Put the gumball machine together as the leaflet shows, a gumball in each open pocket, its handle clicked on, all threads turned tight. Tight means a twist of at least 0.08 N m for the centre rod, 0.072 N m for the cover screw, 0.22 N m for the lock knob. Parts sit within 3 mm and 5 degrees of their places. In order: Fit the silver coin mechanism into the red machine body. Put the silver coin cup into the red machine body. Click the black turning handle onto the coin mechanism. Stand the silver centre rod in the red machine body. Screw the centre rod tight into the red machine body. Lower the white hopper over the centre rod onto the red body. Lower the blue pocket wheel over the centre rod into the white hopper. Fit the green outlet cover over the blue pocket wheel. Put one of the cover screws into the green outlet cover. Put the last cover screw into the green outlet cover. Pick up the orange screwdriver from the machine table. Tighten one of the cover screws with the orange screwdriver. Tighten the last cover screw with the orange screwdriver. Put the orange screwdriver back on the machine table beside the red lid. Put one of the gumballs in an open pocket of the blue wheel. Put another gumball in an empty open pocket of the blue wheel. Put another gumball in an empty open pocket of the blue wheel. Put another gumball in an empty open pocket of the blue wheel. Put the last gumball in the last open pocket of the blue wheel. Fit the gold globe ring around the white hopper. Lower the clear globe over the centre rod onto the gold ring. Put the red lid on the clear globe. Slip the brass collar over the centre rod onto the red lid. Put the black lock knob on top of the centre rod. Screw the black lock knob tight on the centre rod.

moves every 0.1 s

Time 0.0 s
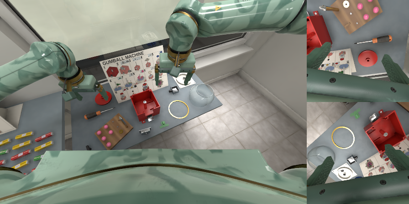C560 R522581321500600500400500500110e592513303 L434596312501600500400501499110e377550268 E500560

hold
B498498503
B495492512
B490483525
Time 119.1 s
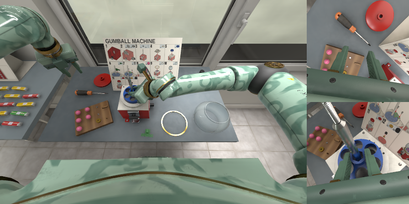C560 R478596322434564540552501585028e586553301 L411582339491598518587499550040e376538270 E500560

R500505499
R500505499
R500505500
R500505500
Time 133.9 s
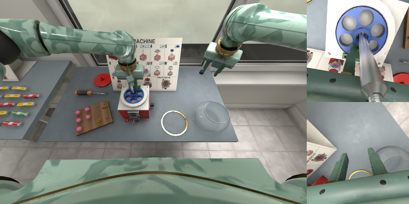C560 R569582339511598518586499449042e620524284 L479599330502600495400502500011e415525302 E500560

L500502500
L499503499
L499504499
L500500500
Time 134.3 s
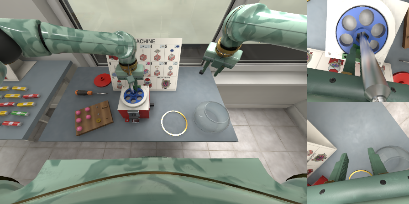C560 R569582339511598518586500449042e620524284 L479599331501600496400501500011e416525303 E500560

hold
hold
hold
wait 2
L499500499500500500511
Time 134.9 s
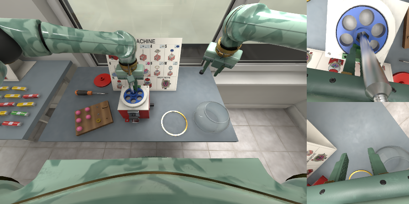C560 R569582339511598518586499450042e620524284 L479599331501600495400501500011e416525303 E500560

hold
hold
hold
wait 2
L500489500
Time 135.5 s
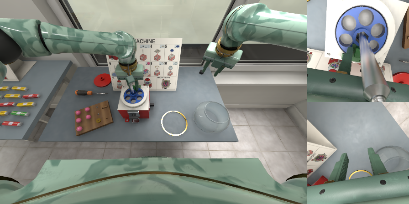C560 R569582339511598518586499449042e620524284 L479599330501600495400501500022e416525302 E500560

L497480500500499500503
L485479501501492501500
L469485500501484501500
L456495499501478501500
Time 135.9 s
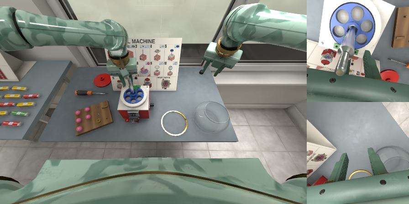C560 R569582339511598518586500449042e620524284 L471592331501600496401501485025e410520300 E500560

L449505497501476501500
L448515494501476501500
L450520491501478501500
L453525488501480501500
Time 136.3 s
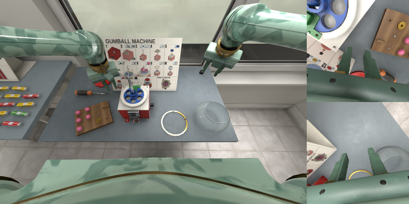C560 R569582339511598518586500450042e620524284 L449598328501600498412500453025e395521290 E500560

L456529487501481501500
L458532486501481501500
L458533486501482501500
L460533486501483501500
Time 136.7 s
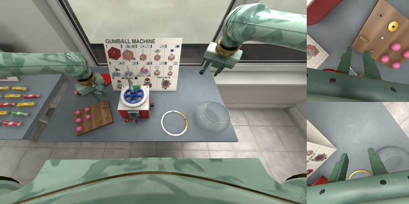C560 R569582339511598518586500450042e620524284 L432612323500600500427500431025e383527280 E500560

L462532486501484501500
L469526489501487501500
L478518492500490501500
L489509496
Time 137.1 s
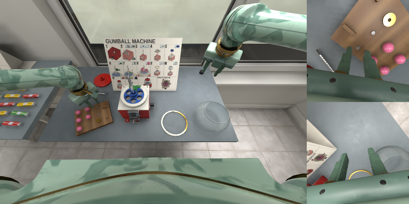C560 R569582339511598518586500450042e620524284 L421621320500600500439500420025e378532273 E500560

L496503498
hold
hold
L501507501501499500500
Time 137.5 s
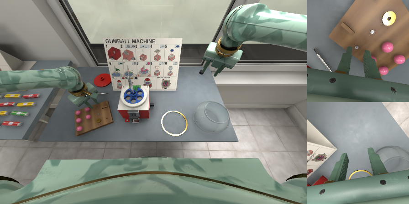C560 R569582339511598518586499449042e620524284 L420622319499600500440500420025e377533272 E500560

L501514502
L500517501
L500514500500500499500
L500509500
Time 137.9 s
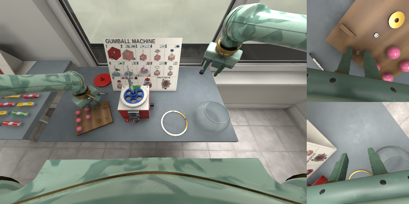C560 R569582339511598518586499450042e620524284 L420629320500600500441500419025e379536274 E500560

hold
hold
L500500500500500500475
hold
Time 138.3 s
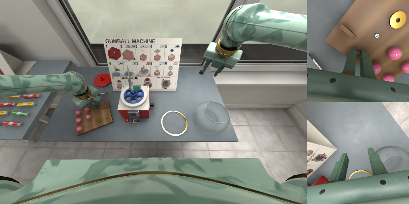C560 R569582339511598518586499450042e620524284 L420629320500600500441501419008e379536274 E500560

L500499499
hold
hold
hold
L500495500
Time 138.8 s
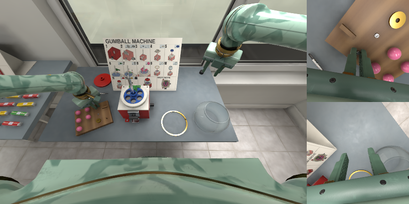C560 R569582339511598518586499449042e620524284 L420629320500600500441500419008e379536274 E500560

L500489500
L501484500
L504481501
L514472507500498500500e505485508
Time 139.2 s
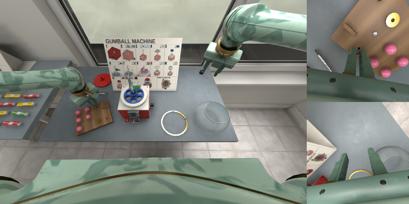C560 R569582339511598518586499449042e620524284 L421622320500600501441501419008e378534273 E500560

L525464514500496500500
L535462519500496500500
L540463521500496500500
L542467521500496500500
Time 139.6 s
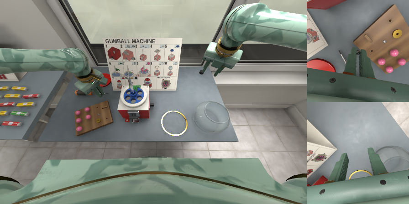C560 R569582339511598518586499449042e620524284 L434608327500600501446501416008e384526281 E500560

L544469520500496500500
L548473518500497500500
L551477514500498500500
L554484508
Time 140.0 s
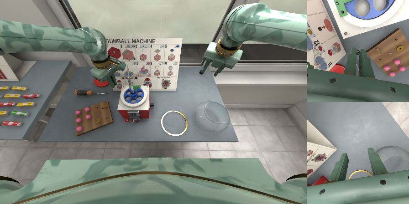C560 R569582339511598518586499449042e620524284 L456596335500600500450500414008e398519293 E500560

L553490503
L544494500
L531497498500499499500
L517499498
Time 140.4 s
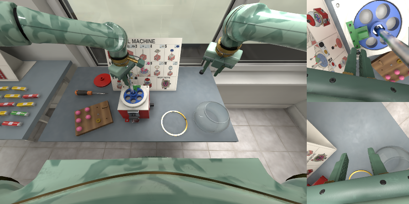C560 R569582339511598518586499449042e620524284 L472594335500600500450500413008e412517300 E500560

hold
hold
hold
L500501500
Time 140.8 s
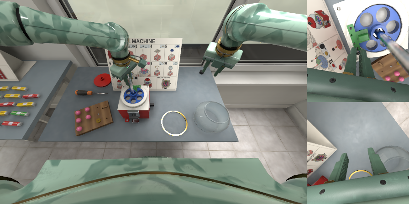C560 R569582339511598518586499450042e620524284 L473594334501600500450500413008e413517300 E500560

L500503500501501500500
L500505500
L499505500
L499505500
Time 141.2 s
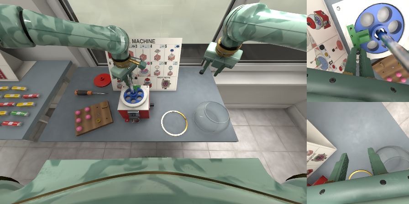C560 R569582339511598518586499449042e620524284 L473596335501600501450501414008e413518301 E500560

L500506500
L500506500501500500500
L500505499
L500503499
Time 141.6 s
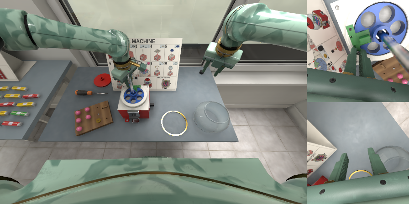C560 R569582339511598518586499449042e620524284 L473599335501600501450502414008e413519301 E500560

L500499499
hold
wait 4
L500500500500503500500
L500500500500518500500
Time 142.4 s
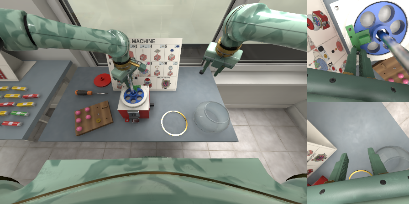C560 R569582339511598518586500449042e620524284 L473599335501600501446502416008e413519301 E500560

L500500500500535500500
L500500500500544500500
L501500499500545500500
L501500499500545500500
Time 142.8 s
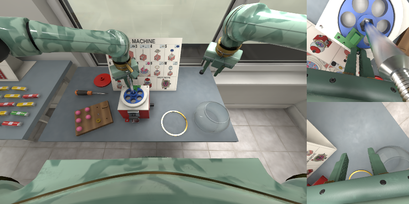C560 R569582339511598518586499450042e620524284 L473599335501600501407502462008e412524301 E500560

L501500499500545500500
L500500499500545501500
L500500499500543501500
L500500499500527500500
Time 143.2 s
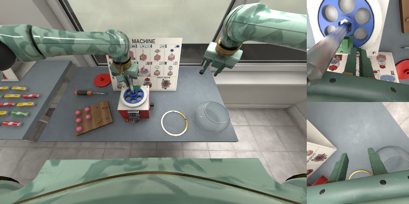C560 R569582339511598518586500449042e620524284 L473599335501600501401501517008e410528300 E500560

L500500499500510500500
hold
hold
L500500500500500500510
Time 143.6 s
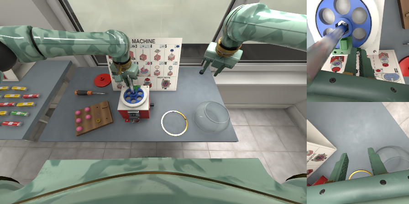C560 R569582339511598518586499449042e620524284 L473599335501600501403501526011e410529300 E500560

L500500500500500500508
hold
hold
hold
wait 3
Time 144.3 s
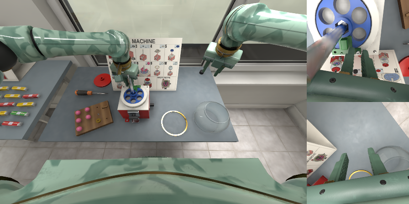C560 R569582339511598518586499449042e620524284 L473599335501600501403501526016e410529300 E500560

L500489499
L496479499500499500508
L479480498500492500500
L461490495499485500500
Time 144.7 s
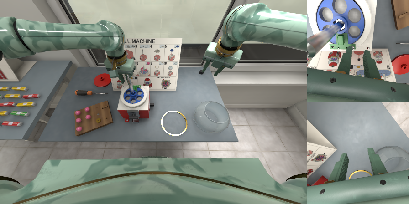C560 R569582339511598518586500449042e620524284 L468593334501600501402501519024e407525299 E500560

L451504487499484500500
L449516480499486501500
L452526475499489501500
L457530472499491500500
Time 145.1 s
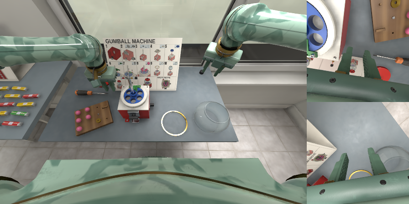C560 R569582339511598518586500450042e620524284 L448600326501600501400501500024e391527288 E500560

L461533470500492500500
L463535469500493500500
L464536469499493501500
L466535470499494501500
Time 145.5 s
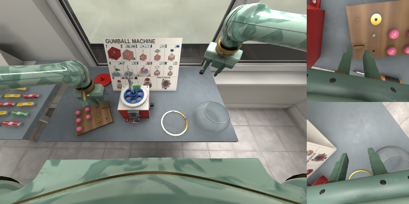C560 R569582339511598518586500450042e620524284 L434613316500600500400500491024e379534275 E500560

L473528476500495500500
L481520482500496500500
L490510490
L496504496
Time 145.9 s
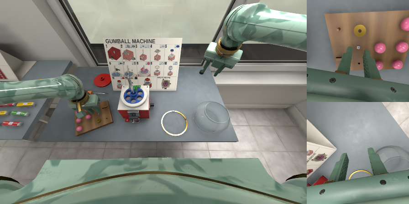C560 R569582339511598518586500449042e620524284 L425622308500600500401500485024e374538266 E500560

hold
hold
L500506500
L500514500501499499500
L500517500
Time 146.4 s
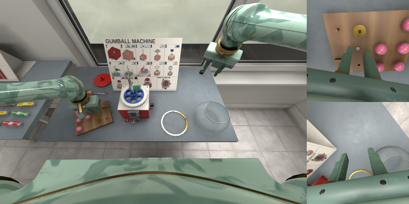C560 R569582339511598518586499449042e620524284 L425625308500600500401500485024e374539266 E500560

L499514500
L500508499
hold
hold
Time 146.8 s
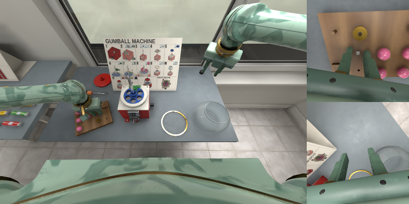C560 R569582339511598518586499450042e620524284 L425629308501600501401501484024e375541267 E500560

hold
L500499500500500500476
hold
hold
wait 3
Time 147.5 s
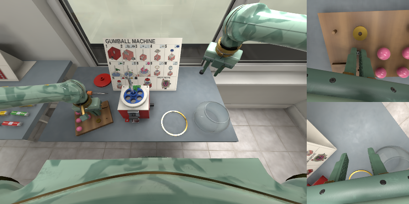C560 R569582339511598518586499449042e620524284 L425629308501600501401501484008e375541267 E500560

L500495500
L500489500
L500484500
L503481502
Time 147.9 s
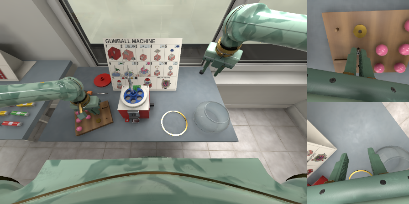C560 R569582339511598518586499449042e620524284 L425625308501600501401501484008e374539266 E500560

L513472509500499501500
L524463518500498501500
L532460523499497500500e518482530
L535462526499496500500e523480534
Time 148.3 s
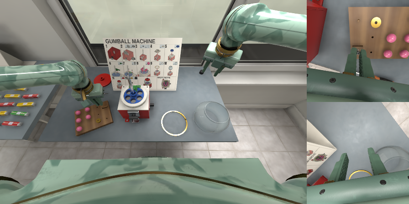C560 R569582339511598518586499449042e620524284 L433612315500600501402501482008e378534273 E500560

L537466527500496500500e526481534
L539468527500497500500
L542471526500497500500
L545474525500497500500
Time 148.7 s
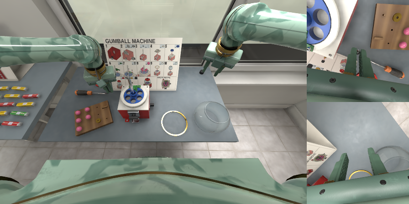C560 R569582339511598518586499449042e620524284 L452597327500600500403500476008e390526287 E500560

L550480522500498500500
L553486519500498500500
L555493514
L553500508
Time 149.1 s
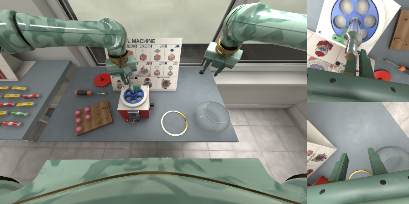C560 R569582339511598518586499449042e620524284 L474592334500600499404499474008e409522299 E500560

L543505504
L531506502
L516504501
L506501500
